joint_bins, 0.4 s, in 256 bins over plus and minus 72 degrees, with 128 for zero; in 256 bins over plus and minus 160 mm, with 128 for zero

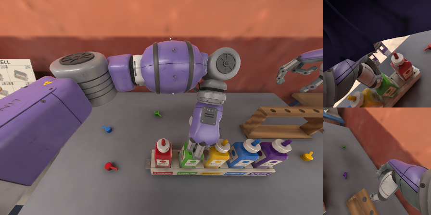R joints 138 83 -91 88 106 -75 -24, 489 -440 289, 0 -1 -100, 87 49 -1, 46, tips 15 16 124, 24 77 125, 6 77 125, -10 40 66. L joints 118 -2 -88 85 126 -102 -102, 326 -90 182, 0 0 -100, 97 -24 0, 4, tips 23 -41 120, 22 -55 122, 6 -66 125, -11 -43 56. Torso joints 407. Base. Head 0 45. Camera 176 2 490, 71 0 -71, 0 -100 0

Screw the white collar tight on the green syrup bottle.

128 128 128 128 128 128 128 122 128 128 128 128 128 128 128 128 128 128 128 128 128 129 128 129 128 128 128 0 128 131 130 129 127 129 128 127 129 128 128 128 128 128 128 128 128 128
